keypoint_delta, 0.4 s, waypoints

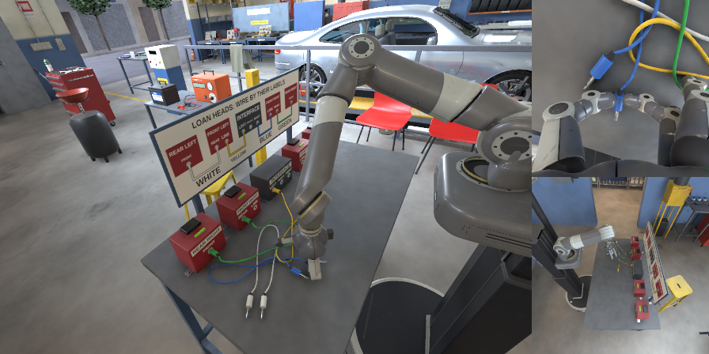R 86 672 460, 4 100 9, -7 -9 99, 8, tips 0 -19 157, 30 105 171, 0 13 159, -30 103 173. Base. Camera 679, -5 58 81, 100 8 0

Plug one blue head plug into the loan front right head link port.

R527460506492500510490501493t500511495i500491505m500484491r500492503 B500500500
